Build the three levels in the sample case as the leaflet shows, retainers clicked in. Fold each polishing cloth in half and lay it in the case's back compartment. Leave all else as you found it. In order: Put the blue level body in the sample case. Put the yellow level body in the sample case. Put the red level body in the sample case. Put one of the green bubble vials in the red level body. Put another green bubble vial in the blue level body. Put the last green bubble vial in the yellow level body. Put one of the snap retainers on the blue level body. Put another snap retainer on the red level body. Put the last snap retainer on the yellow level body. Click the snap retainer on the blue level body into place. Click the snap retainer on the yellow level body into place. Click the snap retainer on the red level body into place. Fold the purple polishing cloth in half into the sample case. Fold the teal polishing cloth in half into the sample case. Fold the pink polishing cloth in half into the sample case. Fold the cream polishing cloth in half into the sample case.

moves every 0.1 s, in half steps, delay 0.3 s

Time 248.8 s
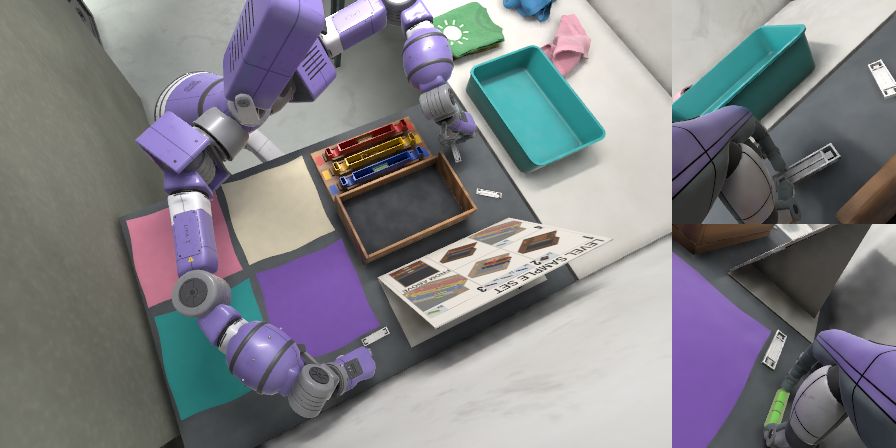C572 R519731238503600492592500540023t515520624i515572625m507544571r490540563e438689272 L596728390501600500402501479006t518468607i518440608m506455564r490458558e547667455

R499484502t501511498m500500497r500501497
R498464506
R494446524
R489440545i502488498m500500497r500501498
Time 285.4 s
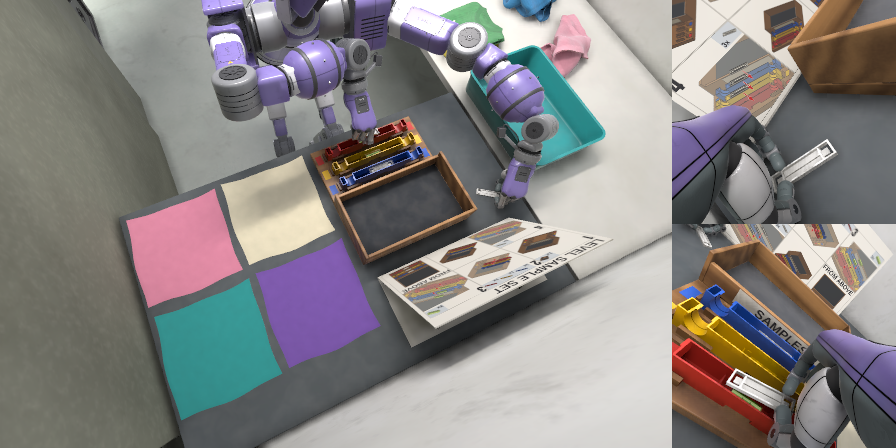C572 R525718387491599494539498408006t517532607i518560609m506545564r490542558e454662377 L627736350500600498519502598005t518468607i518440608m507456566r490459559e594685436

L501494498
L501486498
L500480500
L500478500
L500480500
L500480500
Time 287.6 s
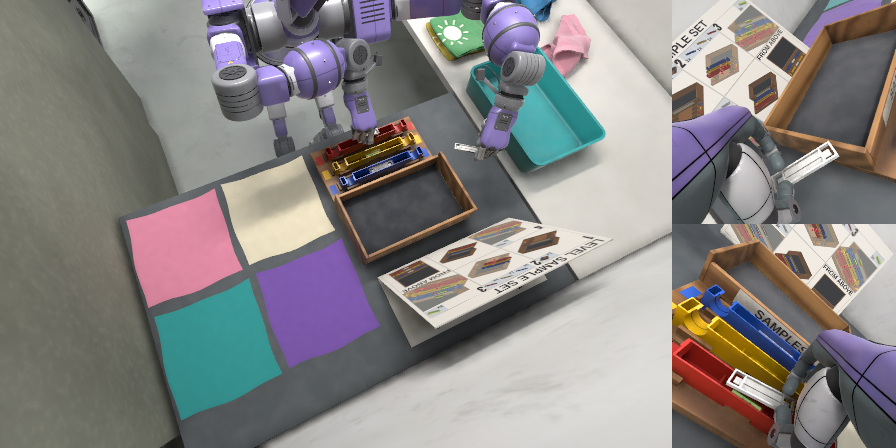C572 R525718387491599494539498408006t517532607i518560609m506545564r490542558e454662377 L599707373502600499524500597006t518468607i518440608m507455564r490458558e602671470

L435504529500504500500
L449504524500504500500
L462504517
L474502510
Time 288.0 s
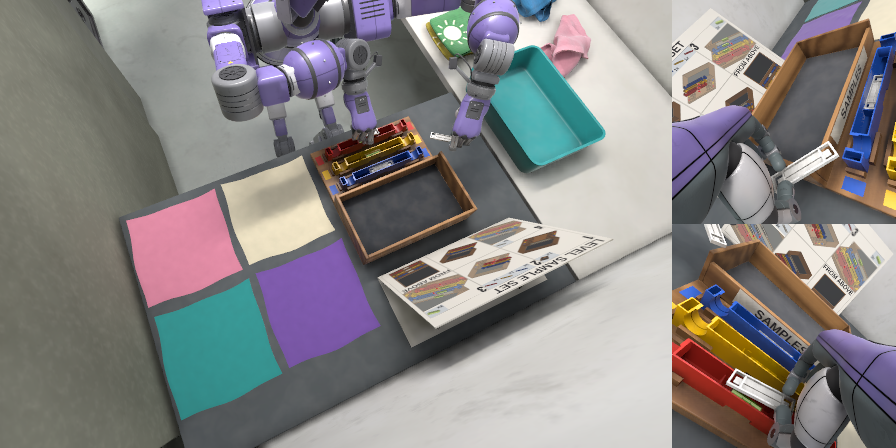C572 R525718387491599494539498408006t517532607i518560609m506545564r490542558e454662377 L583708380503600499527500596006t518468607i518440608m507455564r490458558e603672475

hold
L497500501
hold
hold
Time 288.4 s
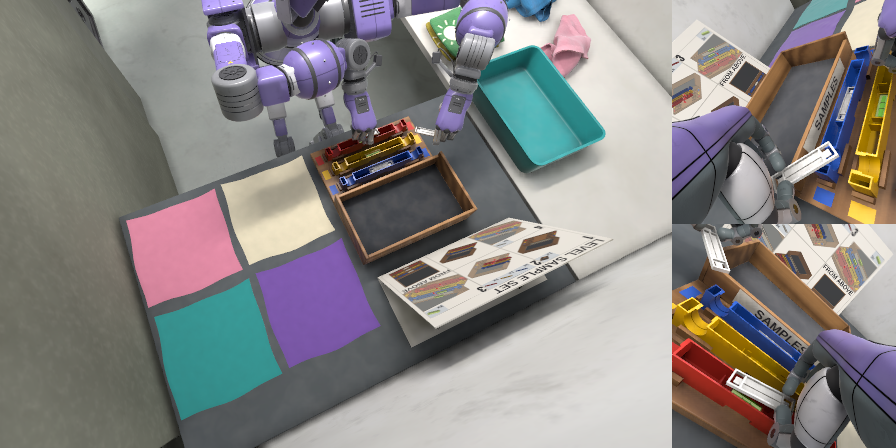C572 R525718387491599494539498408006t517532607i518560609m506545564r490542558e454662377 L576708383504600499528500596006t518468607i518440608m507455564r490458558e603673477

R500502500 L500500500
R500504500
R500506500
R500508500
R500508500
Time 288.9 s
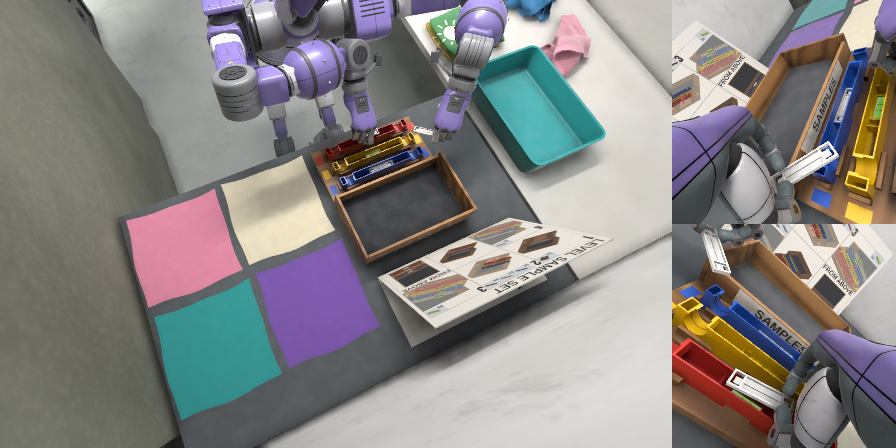C572 R525718387491599494539498408006t517532607i518560609m506545564r490542558e454662377 L576708383503600499528500596006t518468607i518440608m507455564r490458558e603673477

R500510500
R500510500
R500510500
R500508500e503496503
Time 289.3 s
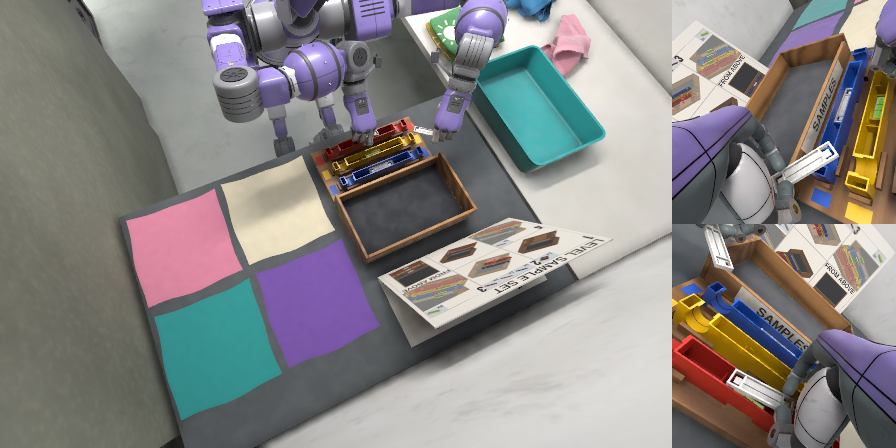C572 R525720387491599494539498408006t517532607i518560609m506545564r490542558e454663376 L576708383503600499528500596006t518468607i518440608m507455564r490458558e603673477

R500508500
R500506500
R500504500
hold
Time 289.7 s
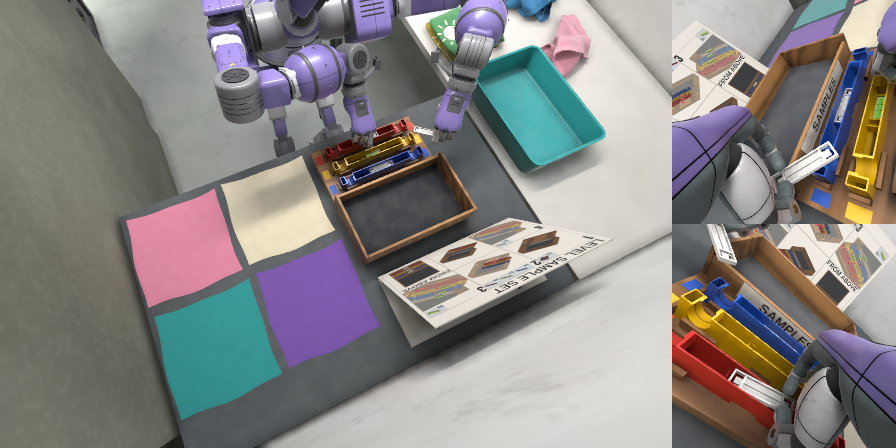C572 R525722387491599494539498408006t517532607i518560609m506545564r490542558e454663376 L576709383503600499528500596006t518468607i518440608m507455564r490458558e603673477

hold
R500502500
R501502498
R501502498
hold
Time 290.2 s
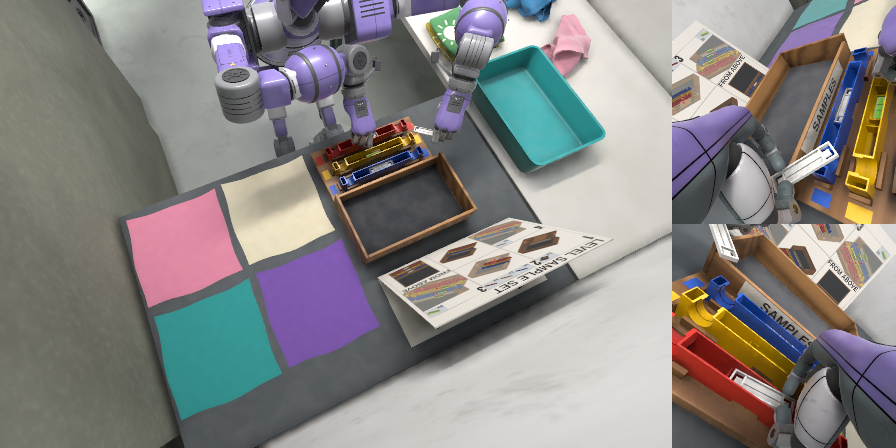C572 R525723387491599494539498408006t517532607i518560609m506545564r490542558e455663376 L576708383503600499528500596006t518468607i518440608m507455564r490458558e603673477

hold
Ri501496498
Rt500501499i500499499
Rt500499500i500501500
Rt500498500
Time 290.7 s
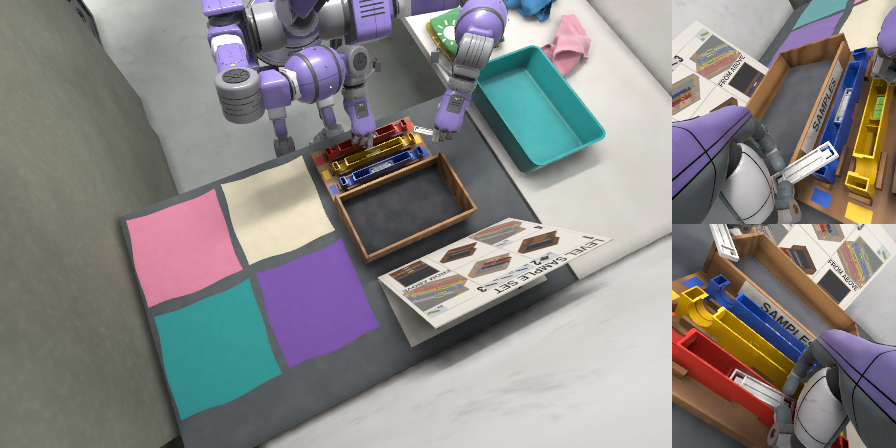C572 R525723387491599494539498408006t517532607i518560609m506545564r490542558e455663376 L576708383503600499528500596006t518468607i518440608m507455564r490458558e603673477

Rt500497500i500502500
Rt500494500i499507500m500499503r500499503
Rt500496500m500500506r500499505
Ri499505499m500499507r500499506
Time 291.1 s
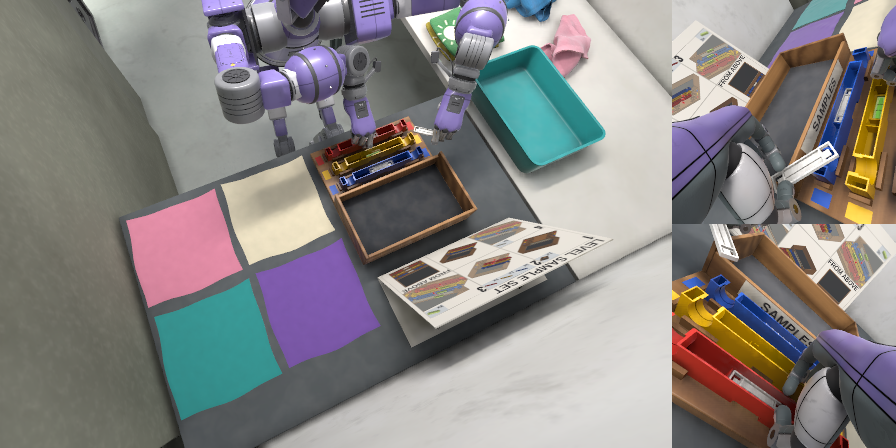C572 R525723387491599494539498408008t517530607i518561608m506545564r490542558e455663376 L576708383503600499528500596006t518468607i518440608m507455564r490458558e603673477

Rm500500506r500499505
Rm500499504
Rr500500502
Rm500500502
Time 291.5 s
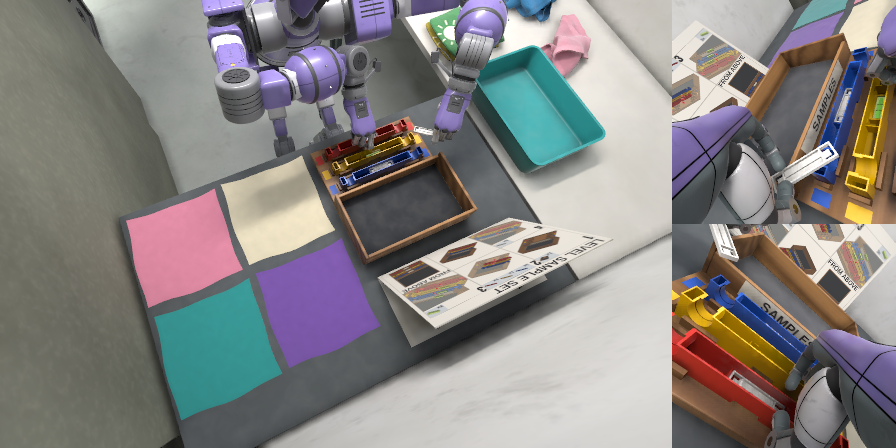C572 R525723387491599494539498408015t517526607i517568608m506544571r490540564e455663376 L576708383503600499528500596006t518468607i518440608m507455564r490458558e603673477

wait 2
R498482499
R494464498500498500500
R484450487500490500500
R474452474503480499500
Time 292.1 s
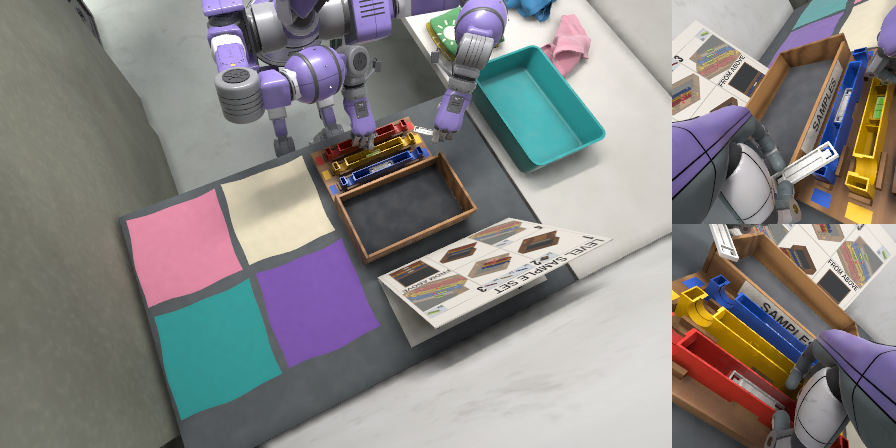C572 R525723387491599494539498408015t517526607i517568608m506544574r490540566e454663376 L576709383503600499528500596006t518468607i518440608m507455564r490458558e603673477

R462460462503470497500
R456472455505464498500 Lt500498499i501506497
R453478452505462498500
R453480452506462496500e395526496 L498500499
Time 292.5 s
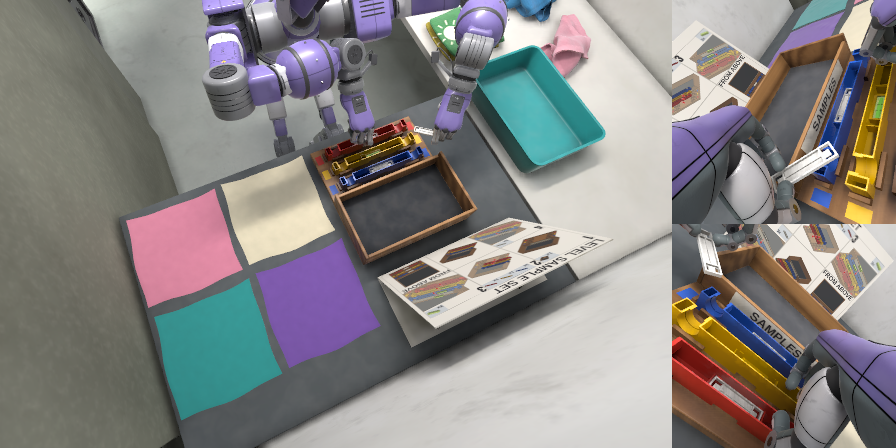C572 R522713383492599494548498412015t517526607i517568608m506544574r490540566e442661375 L576708383503600499528500596006t518468607i518440608m507455564r490458558e603673477

R459484454503462497500 L491500501501496498500
R468486458503460497500 L482502501502488496500
R480492461503460499500 L471502501500480496500
R489496465503460499500 L463502499500474496500e497486488
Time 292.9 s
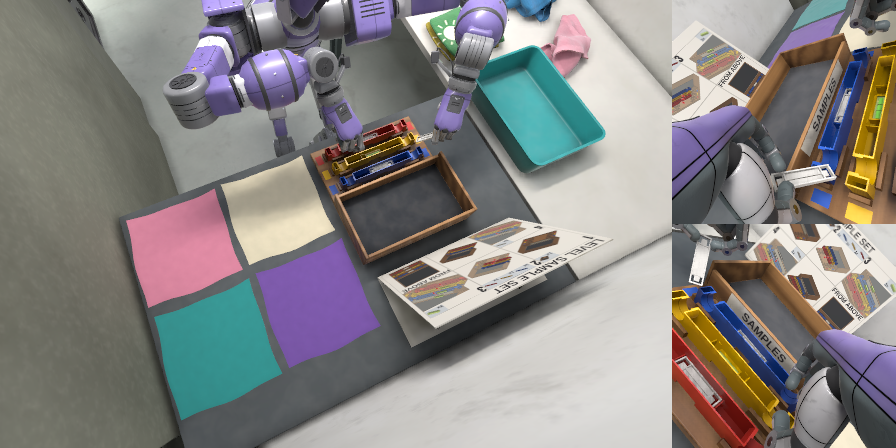C572 R512708374496600496570500428015t517526607i517568608m506544574r490540566e422666374 L576708383503600499528500596006t518469607i518440608m507455564r490458558e603673476

R494498469502460501500 L456504501501470494500e492476477
R494500469502460501500 L452506501501466492500e487462468
R494498469503460499500 L447504501501464492500e482454460
R494498469503460499500 L447504501501464492500
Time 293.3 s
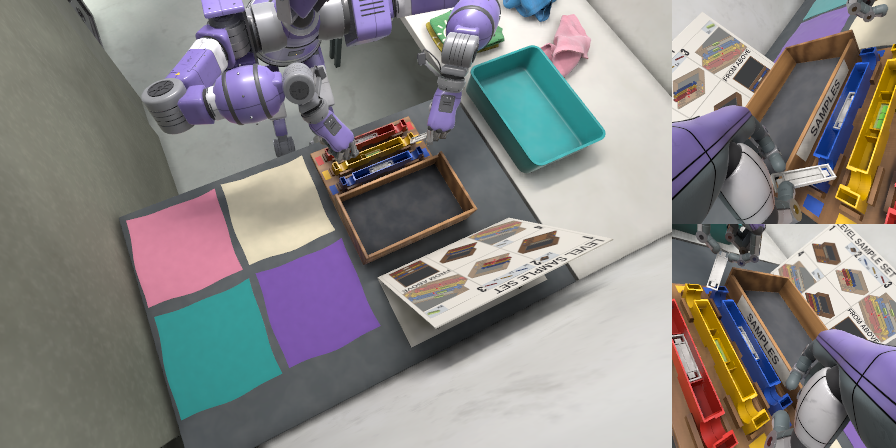C572 R508707366498600497587500451015t517526607i517568608m506544574r490540566e414673374 L570709383507600500513499599006t518469607i518440608m507455564r490458558e602669474

R495498467503460499500 L448504499501464494500
R495500467500460500500 L448504499499464493500
R494500469500460500500 L441510494499466493500
R494498469500460500500 L435516489499468493500
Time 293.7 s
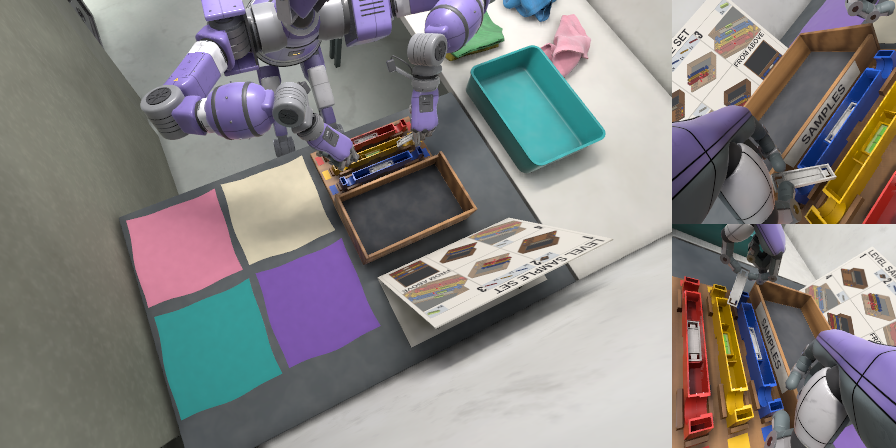C572 R507706360499600498597501477015t517526607i517568608m506544574r490540566e413678373 L560710384513599503488498599006t518469607i518440608m507455564r490458558e597659464

R495498467503460499500e525508493 L440524487500472496500e444462417
R495500467502462501500 L453530488502480496500e458488425
R497500472502466501500 L471528492501490498500e479508447
R498500480500472500500 L486522496500496500500e495516472
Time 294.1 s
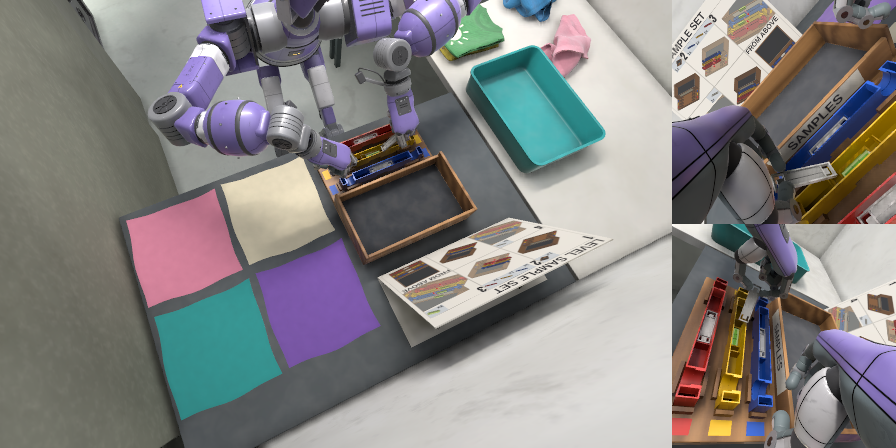C572 R506706353500600499600500506015t517526607i517568608m506544574r490540566e417681371 L547712382517598506465501594006t518469607i518440608m507455564r490458558e586648449

R498498484500478500500 L496512498
R498498488500484500500 L498506499
hold
L500500500
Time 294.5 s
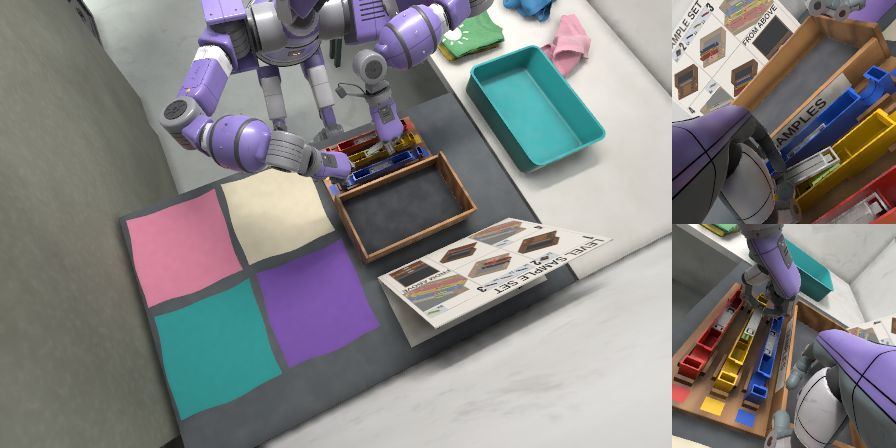C572 R505706348500600500596500528015t517526607i517568608m506544574r490540566e422682370 L542718381517598507458501591006t518469607i518440608m507455564r490458558e584650441

hold
hold
L498502499498502510500
L498502499497504516500
R500500500 L500506500497502512500
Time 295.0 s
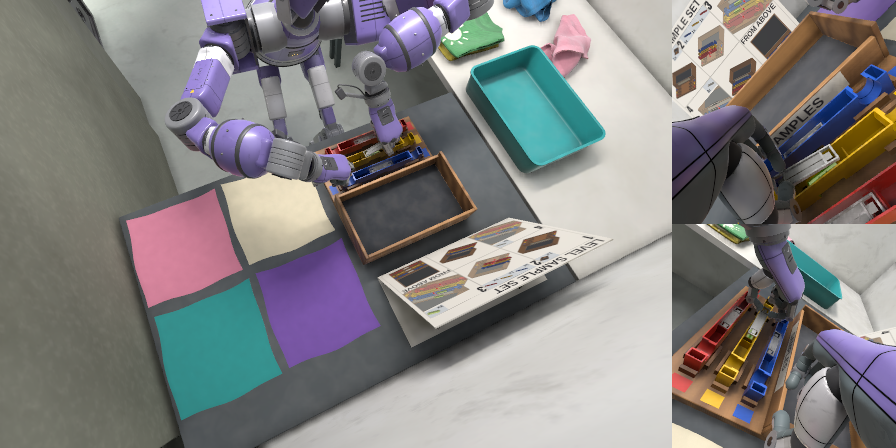C572 R505706347500600500594500533015t517526607i517568608m506544574r490540566e424682370 L542718381517598507458501591006t518469607i518440608m507455564r490458558e584650441

L500508500t499496498
L498510499499500502500
L498508499
L499510502
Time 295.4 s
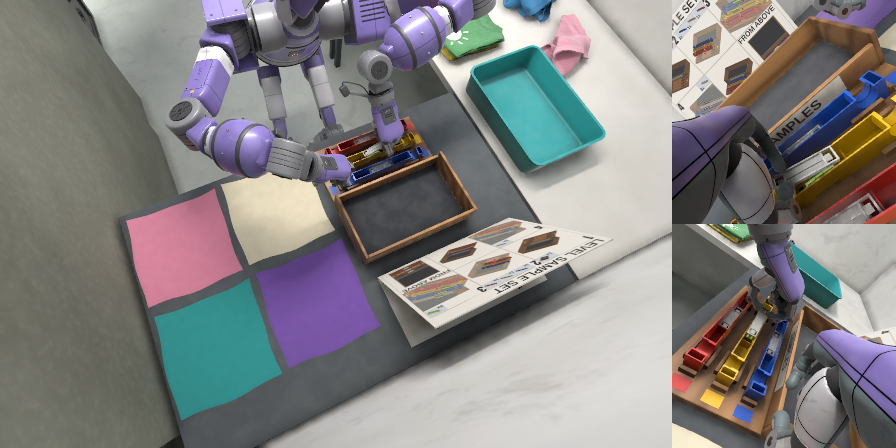C572 R505706347500600500594500533015t517526607i517568608m506544574r490540566e423682370 L542718381510599506460499591006t518469607i518440608m507455564r490458558e587652444

L499510502
L500510500
L500508500
L500506500
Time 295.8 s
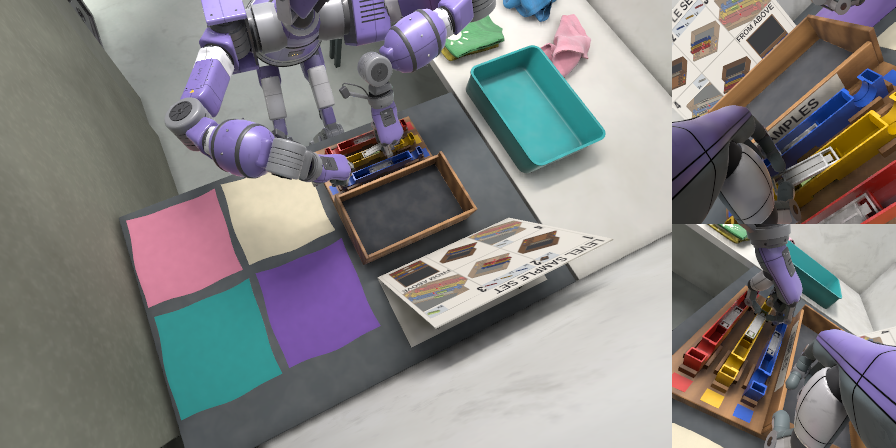C572 R505706347500600500594500533015t517526607i517568608m506544574r490540566e423682370 L541721381509599505460499591006t518469607i518440608m507455564r490458558e587653443

hold
hold
hold
L501500498
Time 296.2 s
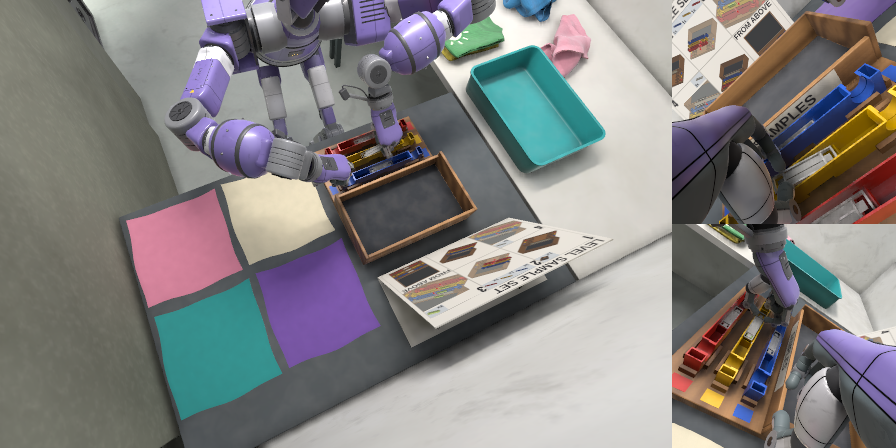C572 R505706347500600500594500533015t517526607i517568608m506544574r490540566e423682370 L541722381509599505460499591006t518469607i518440608m507455564r490458558e587653443

hold
L501502498
L500504500
hold
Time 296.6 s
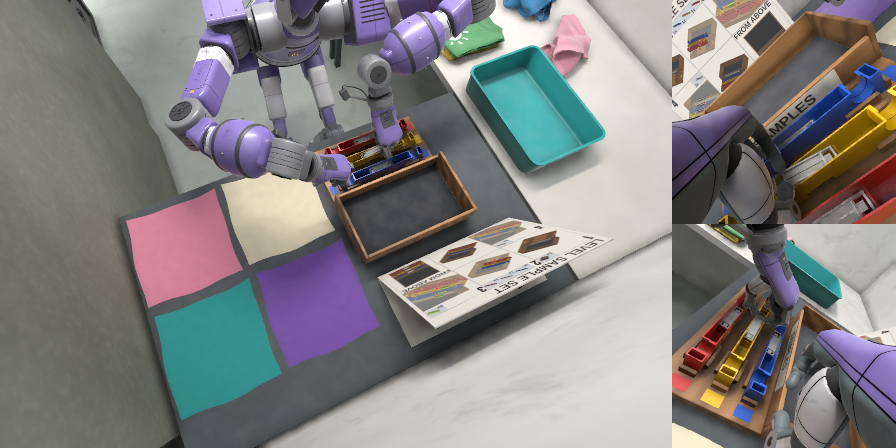C572 R505706347500600500594500533015t517526607i517568608m506544574r490540566e423682370 L541722381509599505460499591006t518469607i518440608m507455564r490458558e587653443

hold
hold
Lt500498499i500502499
Lt499500500i500501500
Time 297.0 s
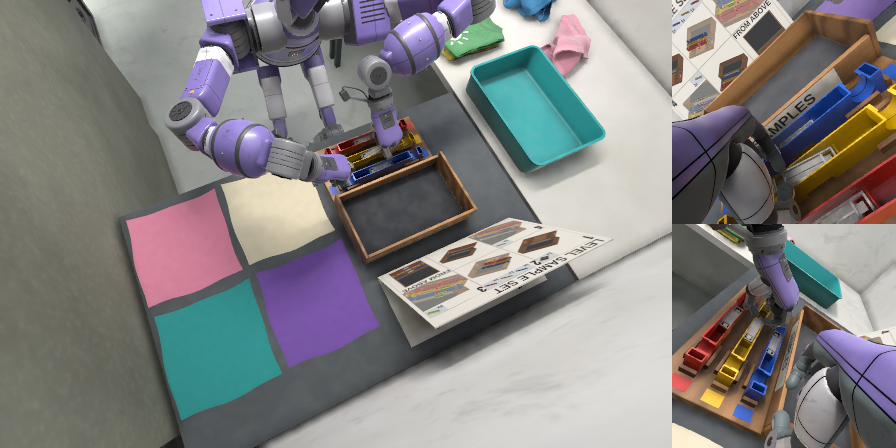C572 R505706347500600500594500533015t517526607i517568608m506544574r490540566e423682370 L541723381509599505460499591006t517469607i518440608m507455564r490458558e587653442

Lt500501500i500499500
Lt500502500i500498500
Lt501503500i500497500
Lt500506500i499493500m500501504r500501503
Lt500503499m500501507r500501505
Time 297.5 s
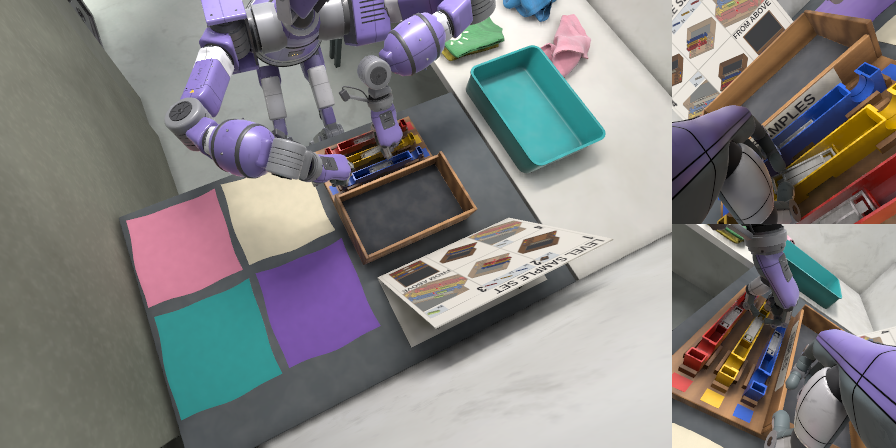C572 R505706347500600500594500533015t517526607i517568608m506544574r490540566e423682370 L541723381509599505460499591007t517469608i518440608m507455564r490458558e587653442

Lm500501507r500501506
Lm500500506r500501505
hold
Lr500500502
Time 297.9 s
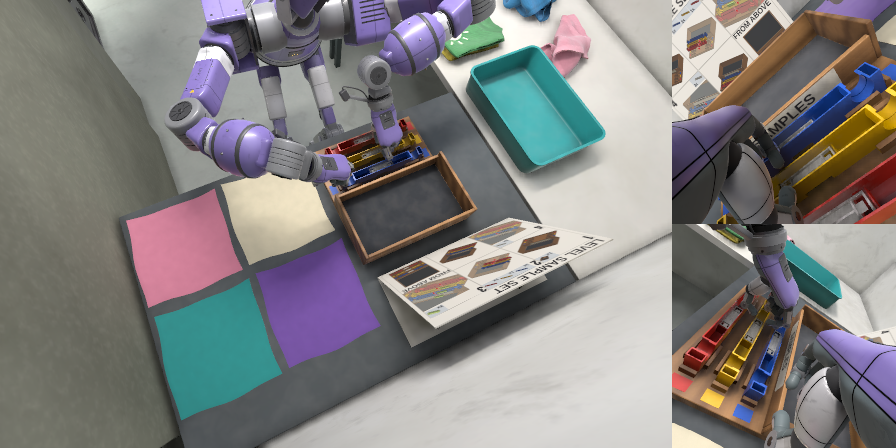C572 R505706347500600500594500533015t517526607i517568608m506544574r490540566e423682370 L541723381509599505460499592014t517474607i517433608m507456569r490459561e587653443

Lm500500501r500500501
hold
hold
Rt500500501i500501502
Rt500494509i498508511
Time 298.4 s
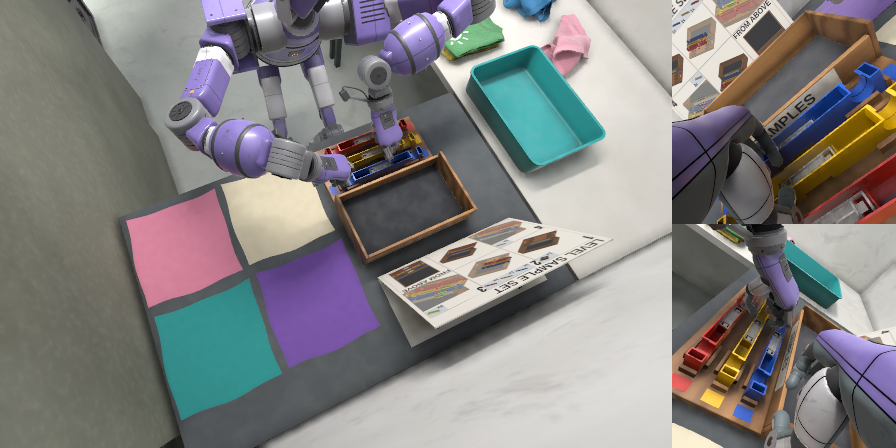C572 R505706347500600500594500533015t517526607i517568608m506544574r490540566e423682370 L541723381509599505460499591014t517474607i517433608m507456574r490460566e587653443

Rt501480516i497522517
Rt500469516i498530514
Rt499470508i500525506
Rt497480501i501516499
Rt498491498
hold
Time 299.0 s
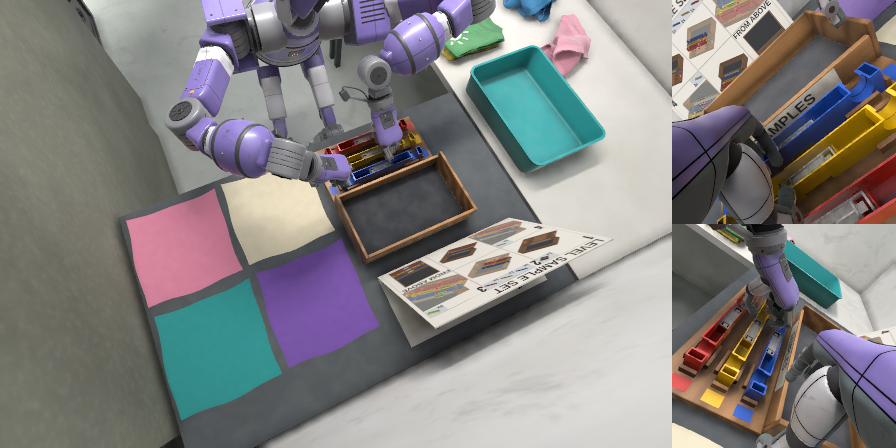C572 R505706347500600500594500533059t517497625i514599625m506544574r490540566e423682370 L541723381509599505460499591014t517474607i517433608m507456574r490460566e587653443

hold
Rt500507502i500494502 L502484501
Rt500513502i500489502 L506466502500502500500
Rt499514501i500488501 L518450503500508500500
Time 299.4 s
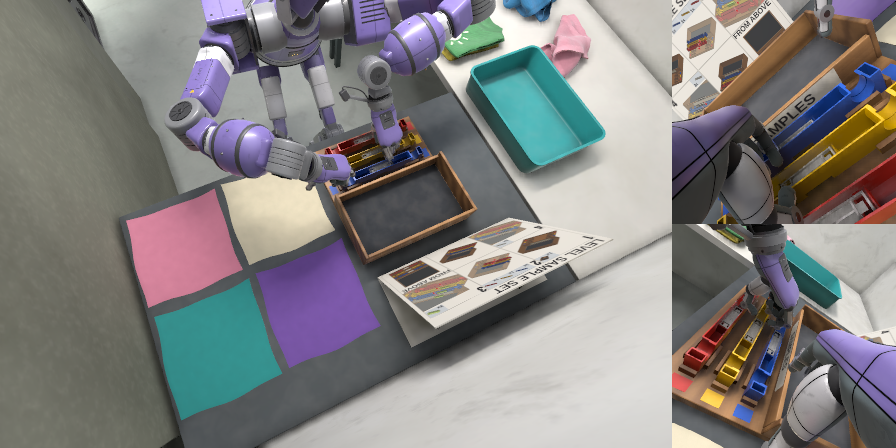C572 R505706347500600500594500533071t515488623i515606624m506544574r490540566e423682370 L541723381509599505460499591014t517474607i517433608m507456574r490460566e587653443

R502500501t500510500i500489500 L535450504499516502500
R510502507i500490500 L553464503501526503500e548536566
R521504511500498500500i500488500 L564482503500534504500e552554572
R535506519500496500500t500501498i500489500 L570492504498538504500e546560574
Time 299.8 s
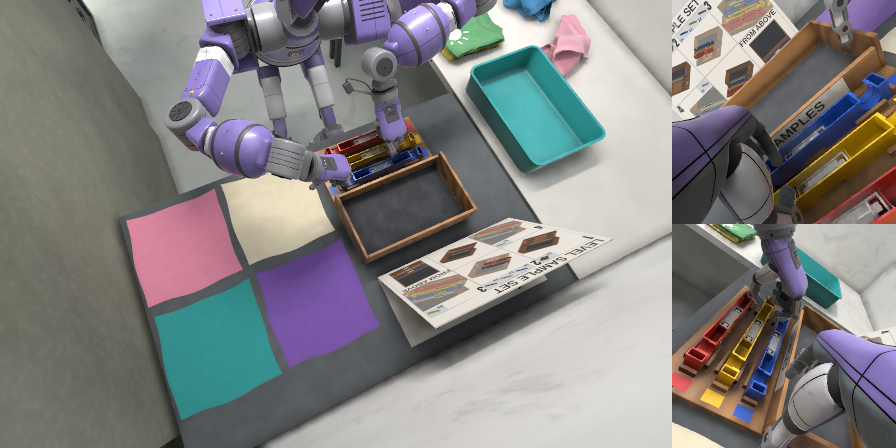C572 R505706347500600500594500533051t515502626i515592625m506544574r490540566e423682370 L545714381509599504465499594014t517474607i517433608m507456574r490460566e590652450

R545506526500496500500t499507499i500490499 L570492504498538504500e539560571
R554506532500496500500t499511500i500488500 L570492504498538504500e528554562
R557506533501496498500t500511500i500495500 L570492504498538504500e521548557
R561508535501494498500t500511500i500496500 L567492505498536504500e515542546
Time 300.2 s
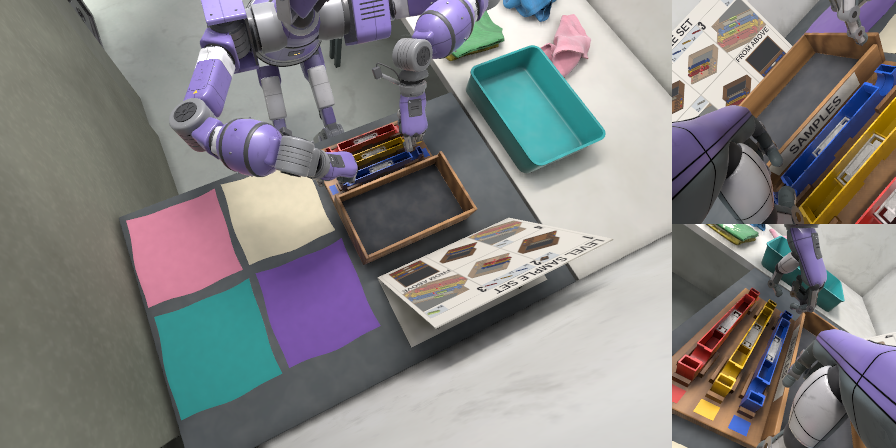C572 R511707350500600500594500535040t515506625i515579625m506544574r490540566e428682369 L558711382507600502489499599014t517474607i517433608m507456574r490460566e600664464

R561508535501494498500t500510500i500497500 L561492505499534502500
R561508535500494500500t501503499i501493499 L553494503499530502500
R561508535501496498500t502521495i503474493m500500497r500500498 L543496501499524502500
R559512534501496498500t500502500i500499500m499500500r500500501 L530496500499516502500
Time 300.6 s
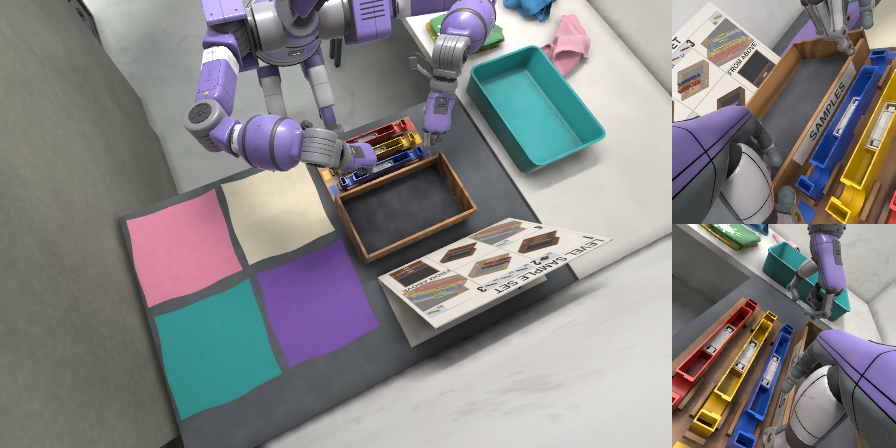C572 R524708358501600501592499539023t515519625i515572625m507544574r490540566e437682369 L572709382504600500515500599014t517474607i517433608m507456574r490460566e603673474

R556520531t501515497i502489497m500500499r500500499 L519498502500510500500
R548528525t499493502i498514503m500500502r500500501
R536532518m500500501e523508503 L502500501500502500500
R519530511
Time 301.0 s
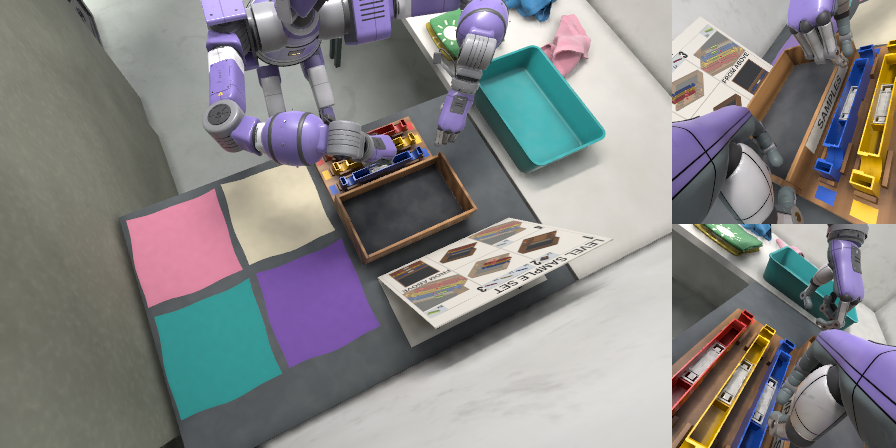C572 R536711364501600501591499541008t516529623i516560624m506544574r490540566e447683370 L579708383503600499528501596014t517474607i517433608m507456574r490460566e604675476

R507522503
R502514501
hold
hold
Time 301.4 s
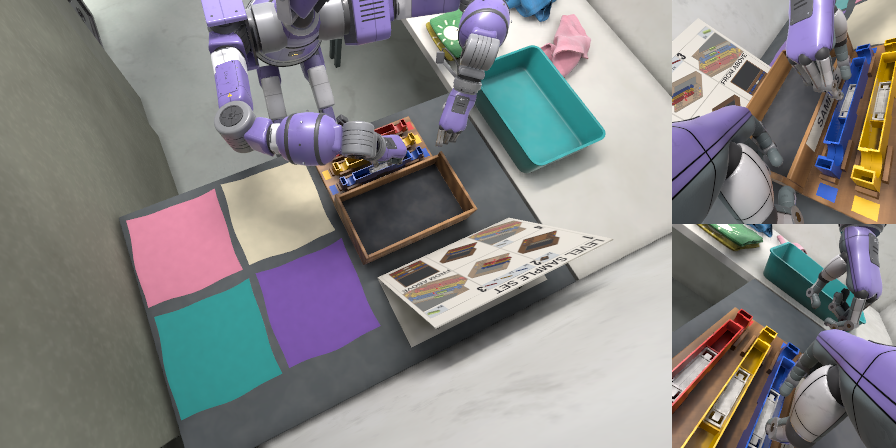C572 R541717367501600501591499541016t515525624i515569625m506544575r490540566e450685370 L579708383503600499529501596014t517474607i517433608m507456574r490460566e604676476

hold
R500502500
R500508500
R499512502
R499516502
R499516502
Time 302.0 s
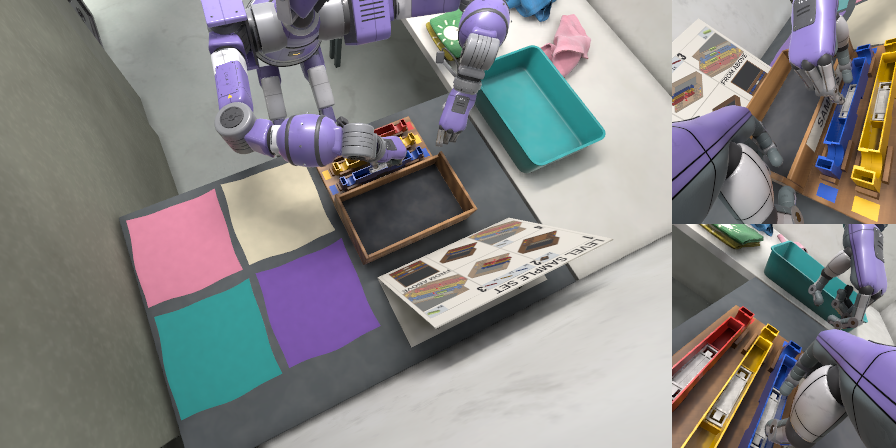C572 R541718367501600501591498541017t515524624i515569625m506544575r490540566e450686370 L579708383503600499529501596014t517474607i517433608m507456574r490460566e604675476

R500516500
R500510500
R500506500
hold
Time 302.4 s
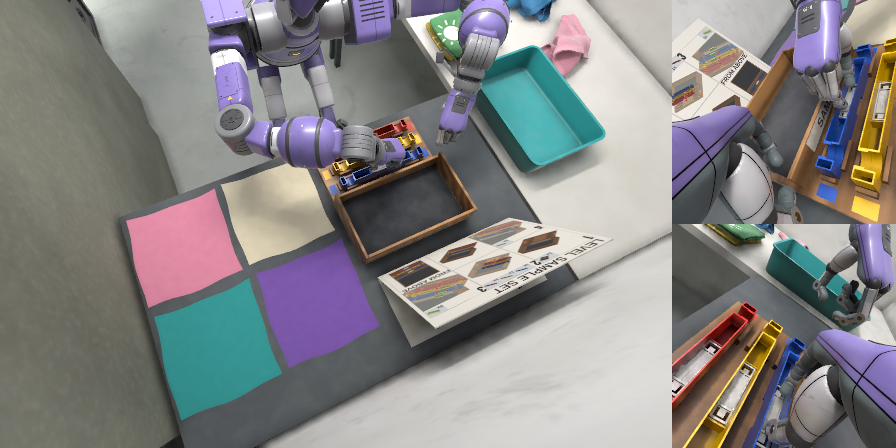C572 R541721367501600501591499541017t515524624i515569625m506544575r490540566e450687370 L579708383503600499529501596014t517474607i517433608m507456574r490460566e604675476

hold
hold
R500502500
R500504500
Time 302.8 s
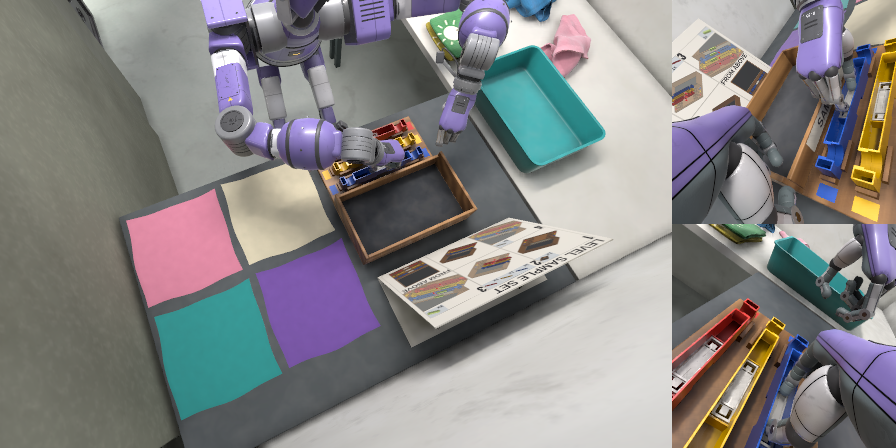C572 R541722367501600501591498541017t515524624i515569625m506544575r490540566e449688370 L579708383503600499529501596014t517474607i517433608m507456574r490460566e604675476

R500506500
R500506500
hold
hold
R500506500
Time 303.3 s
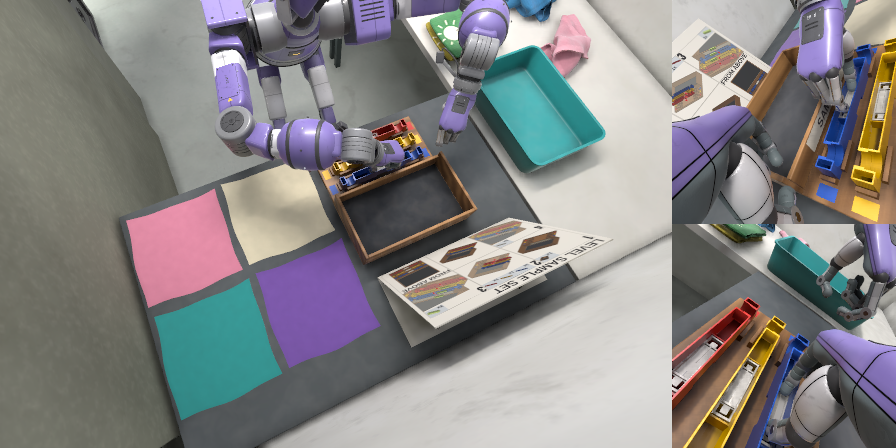C572 R541723367501600501591498541018t515524624i515570625m506544575r490540566e449689370 L579708383503600499529501596014t517474607i517433608m507456574r490460566e604675476

R500510500
hold
Rt501507499i501494499m500500499
Rt501515497i502486497m500500497r500500497
Rt502523493i503478493
Rt502524493i503477493m500500497
R500512500500498500500t502522494i503479494m500500497r500500497
R501514498t502519495i503482495m500500497
Rt501515496i502485496m500500497r500500497
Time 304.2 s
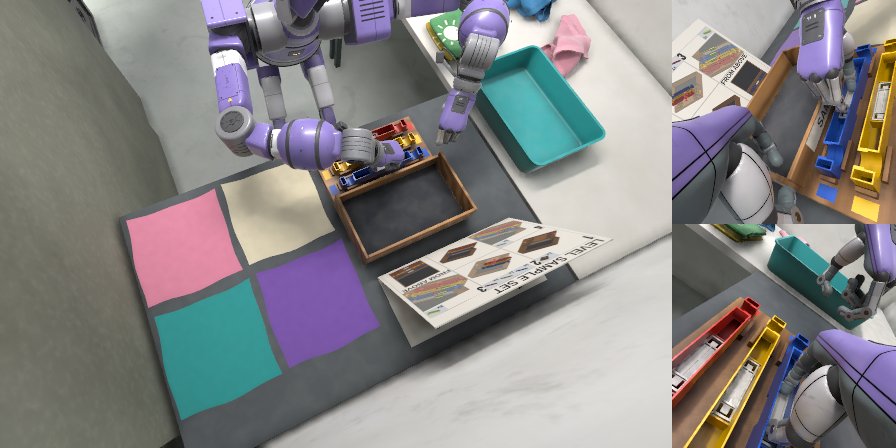C572 R541723367501600501591498541017t515524624i515570625m506544572r490541563e449689370 L579708383503600499529501596014t517474607i517433608m507456574r490460566e604676476

Rt501512498i502489498m500500497r500500497
R500516500t501510498i501491498m500500497
Rm500500497r500501497
Rt500509498i500492498m500500497
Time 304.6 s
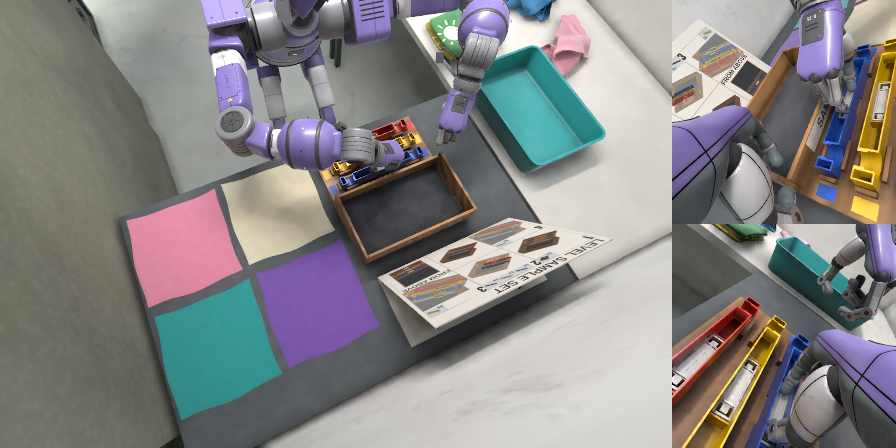C572 R541723367502600500591498542017t515524624i515570625m506544568r490541560e449689370 L579708383503600499529501596014t517474607i517433608m507456574r490460566e604675476

R500518500t501510498i501491498m500500497
R500520500t501513497i501488497m500501498r500501499
Rt501518496i502484496
Rt502520495i503481495r499501499
Rt502521495
Rt502520495i503482495
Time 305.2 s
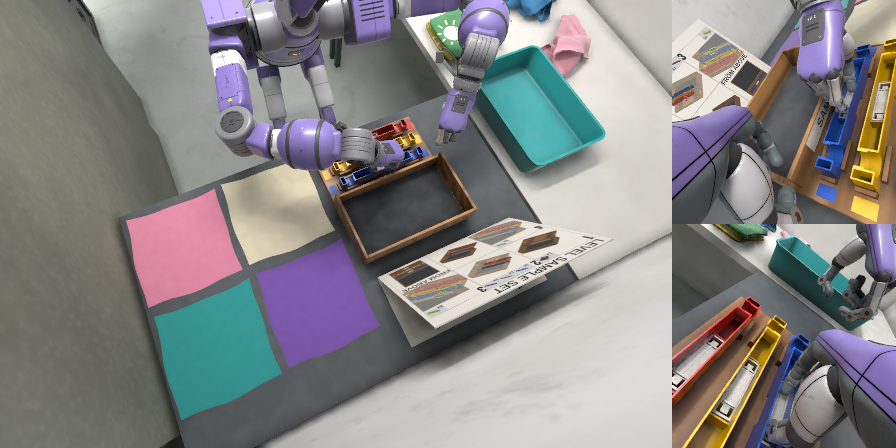C572 R541723367502600500591498542018t515524624i515569625m506545563r490543556e449689370 L579708383503600498529501596014t517474607i517433608m507456574r490460566e604675476

Rt502518496i502484496
R500524500t501516496i501485496
R500526500t501515497i501486497
Rt501514497i501488497
Rt502513497
Rt502512498i502490498
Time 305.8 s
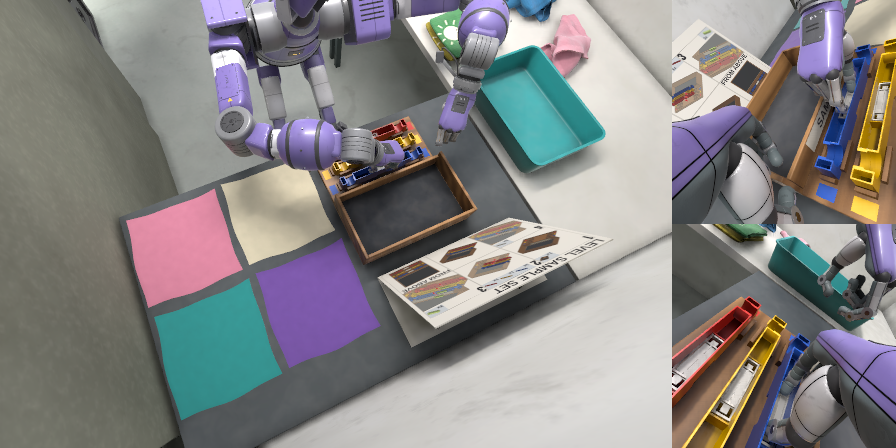C572 R541723367502600500591498542018t514524624i515569625m506545563r489543556e449689370 L579708383503600498529501596014t517474607i517433608m507456574r490460566e604675476

hold
Rt502516497i502486497
R499526497t502517496i502485496
R498528499
hold
R501530498
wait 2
R500520500t502520495i503482495
R498510499
R500494500i502481495
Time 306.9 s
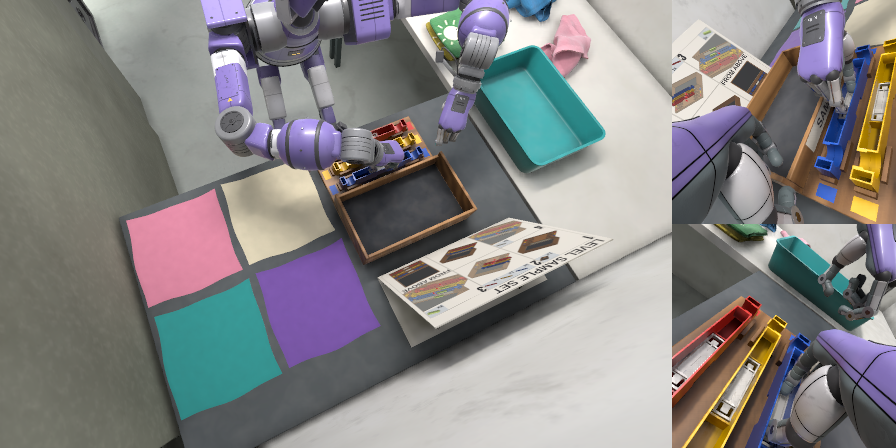C572 R541723367502600500591498542018t515524624i515569625m506545563r489543556e449689370 L579708383503600498529501596014t517474607i517433608m507456574r490460566e604675476

R499478502e502482501
R496464509t501518495i502482495
R490460518t501514497i502487497 L500500500
R486476533t501511498i502490498
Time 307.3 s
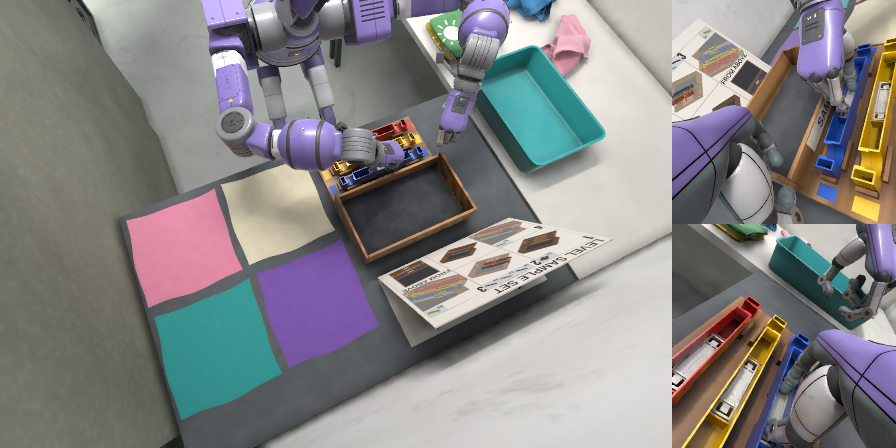C572 R541722367501600501591499542018t515524624i515570625m506545563r489543556e450688370 L579709383503600499528500596014t517474607i517433608m507456574r490460566e604676476

R482492542t500508498i500493498
R481506544t500506499i500495499r500500501
R483514539t500504499i500496499m500500502r501500502
R490522524t501503499i500497499m500499503r501499503
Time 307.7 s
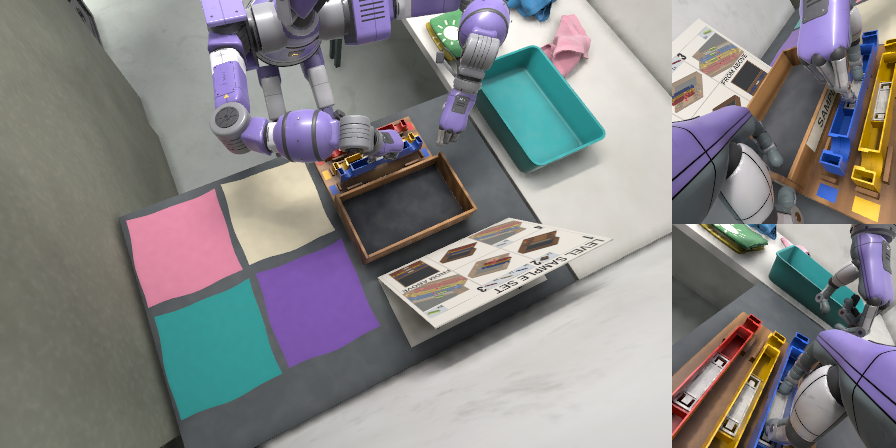C572 R539716373502600500591499542018t515525624i516570625m506545563r489543556e446685369 L579708383503600499529501596014t517474607i517433608m507456574r490460566e604675476

R494532519t503502500m500499504r500499503e492510499
R495538517t504504499i502494499m500499504r500499503
R494532519t505511498i503487498
R493522521t506522494i504476494m500500501
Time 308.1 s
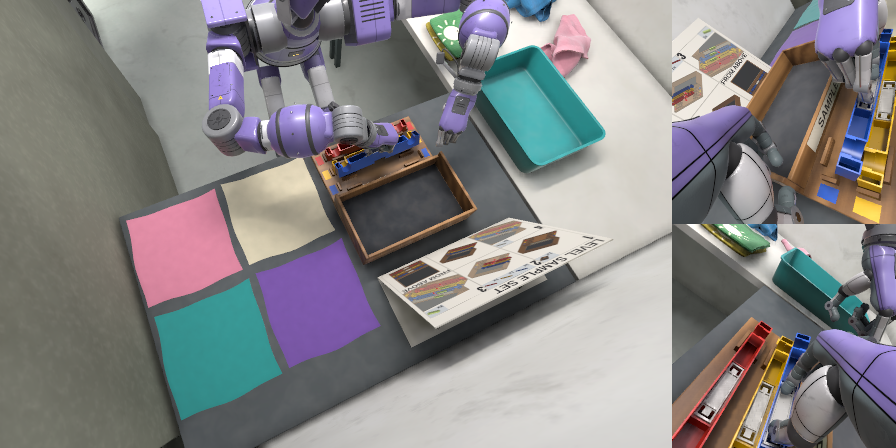C572 R537718376503600499592497540017t511525624i514572625m506544566r490542558e443686369 L579709382503600499529500596014t517474607i517433608m507456574r490460566e604675476

Rt507533488i506464487m500501498r500500499
Rt508534487i507462486m500500497r500501497
Rt507528490i506467489m500500497
Rt506521494i504475493m500500497r500501497
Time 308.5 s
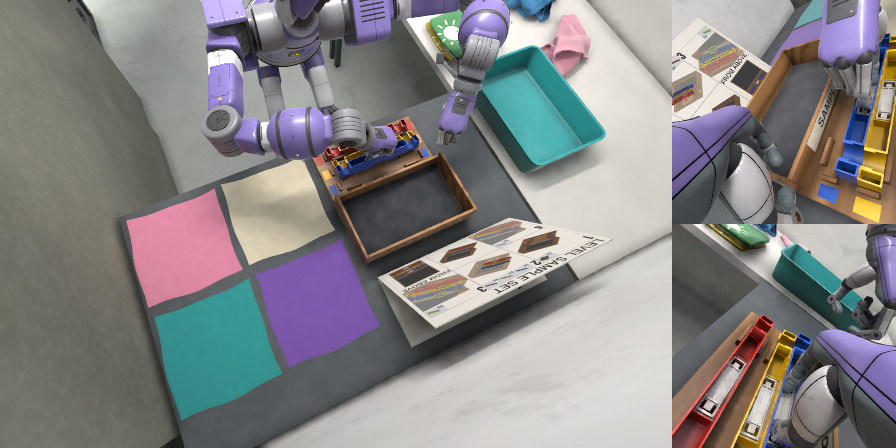C572 R537720375504600499592497539016t511527623i514572625m506544568r490541560e442686369 L579709382503600499529500596014t517474607i517433608m507456574r490460566e604675476

R495516522t505513497i503483496r500501498
R496514520t505509498i502487497m500501498
R497512516t505506499i502490498
R499510513t505504499i502492498m500501500
R499506508t504503500i502493499m500500502r500499501
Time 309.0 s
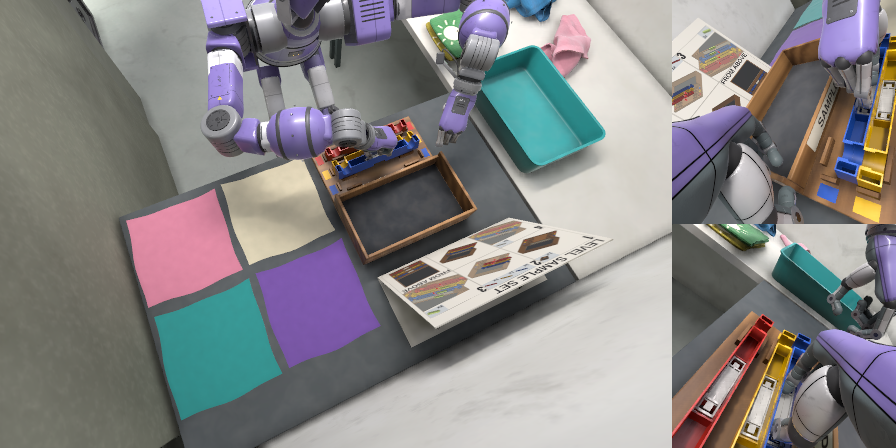C572 R537720376503600499592497539016t511527624i514572626m506544564r490543556e442686369 L579709382503600499529500596014t517474607i517433608m507456574r490460566e604675476

R500504504t504502500i502495499m500499503r500499503
R502502501t504506499i502490498m500499503
R503498497t504512497i503485497
R505498493t503516496i503482496m500501499r500500499
